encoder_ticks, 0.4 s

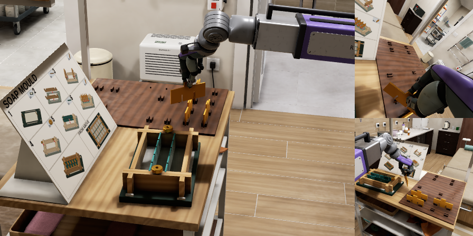R joints 9 95 85 -33 -76 61, 662 -193 170, 0 -2 -100, 38 -93 1, 0, tips 16 41 122, 22 56 121, 4 57 121, -8 31 78, -18 32 70. Torso joints 699. Base. Camera 880 1364 851, -11 -89 -45, -99 11 1
2155,3130,85,1675,1186,2743,0,16,41,122,22,56,121,4,57,121,-8,31,78,-18,32,70,699,0,0,2048

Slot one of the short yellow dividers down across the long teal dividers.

2023,3115,176,1617,965,3076,0,16,47,118,22,53,120,4,55,120,-9,31,78,-18,32,71,699,0,0,2048
